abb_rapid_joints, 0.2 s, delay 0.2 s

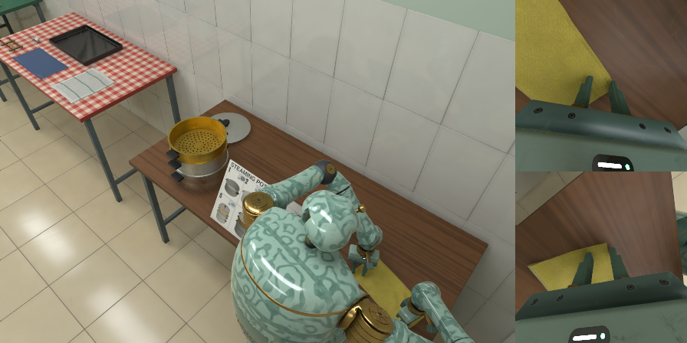R joints 66 53 -89 113 97 -93 5, 370 -240 23, -13 1 -99, -98 11 14, 30. L joints 97 8 -126 92 113 -57 133, 396 10 25, -15 -10 -98, -62 79 1, 30. Torso joints 309. Base. Camera -405 -419 1462, 41 56 -72, 80 -59 -1
T_ROB_R: MoveAbsJ [66.3,53.5,-89.4,112.6,97.3,-92.9,5.2], vmax, fine, tool0;
T_ROB_R: g_MoveTo 29.8;
T_ROB_L: MoveAbsJ [96.6,7.5,-126.3,92.5,113.0,-57.1,132.8], vmax, fine, tool0;
T_ROB_L: g_MoveTo 29.8;
Set_torso [309.5];
Set_base [0.0,0.0,0.0];

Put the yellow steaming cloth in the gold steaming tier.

T_ROB_R: MoveAbsJ [65.9,56.1,-92.0,118.2,94.3,-91.3,8.4], vmax, fine, tool0;
T_ROB_L: MoveAbsJ [97.7,7.9,-128.2,98.9,108.0,-54.3,138.9], vmax, fine, tool0;
Set_torso [310.4];
Set_base [0.0,-0.2,0.0];
